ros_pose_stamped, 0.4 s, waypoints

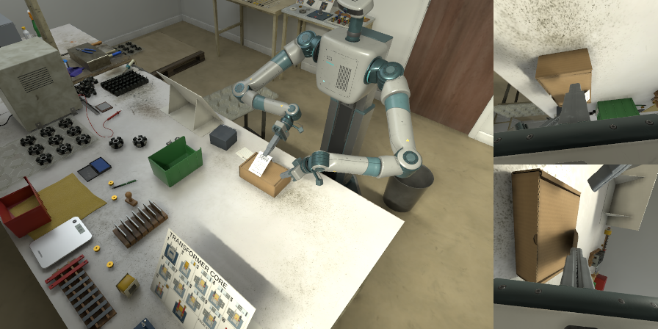R 584 -36 926, 86 11 -51, 50 6 86, 0. L 623 116 916, 8 -64 -77, 99 12 0, 0. Base. Camera 1444 751 2015, -48 -52 -71, -73 68 -1
right_pose: {position: {x: 0.5845, y: -0.0360, z: 0.9256}, orientation: {x: 0.575, y: 0.650, z: 0.372, w: 0.329}}
right_gripper: {position: 0.0001}
left_pose: {position: {x: 0.6232, y: 0.1158, z: 0.9158}, orientation: {x: 0.625, y: 0.703, z: -0.226, w: 0.255}}
left_gripper: {position: 0.0000}
base: {forward: 0.0000, left: 0.0000, turn_left: 0.000}

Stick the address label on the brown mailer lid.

right_pose: {position: {x: 0.5675, y: -0.0391, z: 0.8896}, orientation: {x: 0.575, y: 0.650, z: 0.372, w: 0.329}}
right_gripper: {position: 0.0000}
left_pose: {position: {x: 0.6361, y: 0.0668, z: 0.9075}, orientation: {x: 0.625, y: 0.703, z: -0.225, w: 0.256}}
left_gripper: {position: 0.0001}
base: {forward: -0.0001, left: 0.0000, turn_left: 0.000}
